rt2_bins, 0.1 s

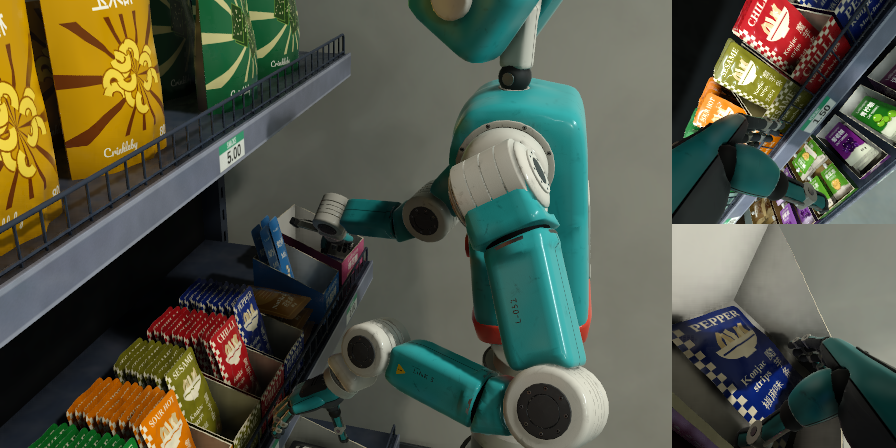R 393 -352 23, 24 -5 -97, -7 -100 4, 63, tips 10 -14 78, 14 76 78, 2 77 79, -9 77 77, -19 74 64. L 245 191 68, 0 0 -100, -100 0 0, 63, tips 10 8 81, 14 -69 82, 3 -70 83, -8 -70 80, -19 -69 68. Camera 16 866 657, 26 -88 -40, -96 -28 0

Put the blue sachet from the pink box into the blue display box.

0 128 128 128 128 128 128 0 128 128 128 128 128 128 128 128 128 128 128 128 128 128 128 128 128 128 128 128 128 0 128 128 128 128 128 128 128 128 128 128 128 128 128 128 128
